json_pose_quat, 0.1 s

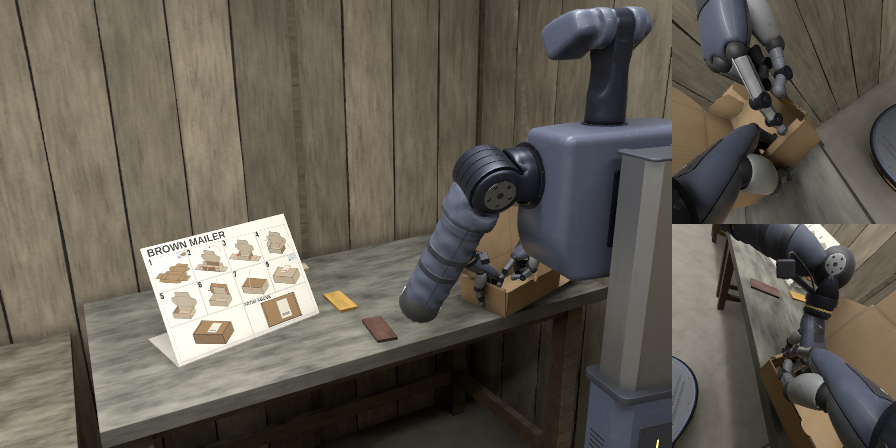R 379 -68 891, -3 -2 -100, 53 85 -3, 0, tips 33 78 95, 31 114 119, 6 40 63, -10 38 59, -22 37 55. L 442 19 823, -1 6 -100, -19 98 6, 4, tips 16 -43 123, 21 -63 124, 4 -61 123, -12 -57 119, -27 -62 109. Base. Camera -893 744 1522, 93 -22 -30, -24 -97 -4
{"right": {"position": [0.379, -0.068, 0.891], "rotation": [0.014, -0.276, -0.961, 0.014], "gripper": 0.000, "thumb": [0.033, 0.078, 0.095], "index": [0.031, 0.114, 0.119], "middle": [0.006, 0.040, 0.063], "ring": [-0.010, 0.038, 0.059], "little": [-0.022, 0.037, 0.055]}, "left": {"position": [0.442, 0.019, 0.823], "rotation": [0.001, 0.096, -0.995, -0.031], "gripper": 0.004, "thumb": [0.016, -0.043, 0.123], "index": [0.021, -0.063, 0.124], "middle": [0.004, -0.061, 0.123], "ring": [-0.012, -0.057, 0.119], "little": [-0.027, -0.062, 0.109]}, "base": [0.000, 0.000, 0.000]}

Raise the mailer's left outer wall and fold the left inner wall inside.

{"right": {"position": [0.380, -0.071, 0.878], "rotation": [0.020, -0.282, -0.958, 0.046], "index": [0.026, 0.107, 0.122], "middle": [0.005, 0.040, 0.063], "ring": [-0.010, 0.037, 0.059]}, "left": {"position": [0.442, 0.018, 0.820], "rotation": [0.004, 0.093, -0.995, -0.032], "gripper": 0.000, "thumb": [0.018, -0.063, 0.114], "index": [0.020, -0.049, 0.119], "middle": [0.004, -0.055, 0.120], "ring": [-0.012, -0.055, 0.118]}}
